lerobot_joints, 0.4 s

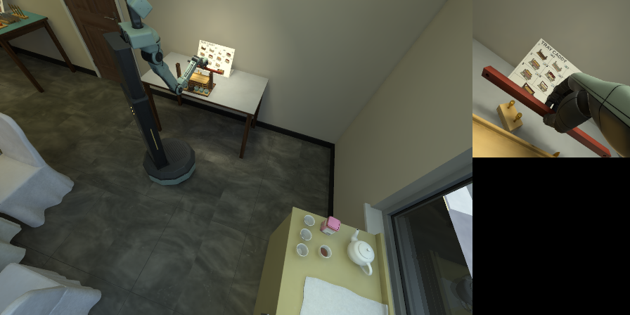R joints -23 20 99 10 -62 -10, 685 320 150, 30 20 -93, 78 52 36, 11, tips 19 42 148, 31 71 149, 7 71 149, -13 51 67. Torso joints 645. Base. Camera -365 -1428 1303, 43 42 -80, 79 -60 10
{"j1.pos": -23.4, "j2.pos": 19.9, "j3.pos": 98.9, "j4.pos": 9.7, "j5.pos": -61.5, "j6.pos": -10.2, "grip.pos": 9, "thumb_x.pos": 19.5, "thumb_y.pos": 41.5, "thumb_z.pos": 148.3, "index_x.pos": 30.5, "index_y.pos": 71.4, "index_z.pos": 149.4, "middle_x.pos": 7.5, "middle_y.pos": 71.3, "middle_z.pos": 149.2, "ring_x.pos": -13.4, "ring_y.pos": 51.2, "ring_z.pos": 67.1, "t1.pos": 645.1, "forward.pos": 0.0, "left.pos": 0.0, "turn_left.pos": 0.0}

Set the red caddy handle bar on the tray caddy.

{"j1.pos": -25.7, "j2.pos": 13.8, "j3.pos": 121.5, "j4.pos": 7.4, "j5.pos": -77.6, "j6.pos": -6.1, "grip.pos": 0, "thumb_x.pos": 22.5, "thumb_y.pos": 67.0, "thumb_z.pos": 138.5, "index_x.pos": 28.9, "index_y.pos": 60.7, "index_z.pos": 145.6, "middle_x.pos": 7.1, "middle_y.pos": 59.1, "middle_z.pos": 143.5, "ring_x.pos": -13.4, "ring_y.pos": 51.2, "ring_z.pos": 67.0, "t1.pos": 645.1, "forward.pos": 0.0, "left.pos": 0.0, "turn_left.pos": 0.0}
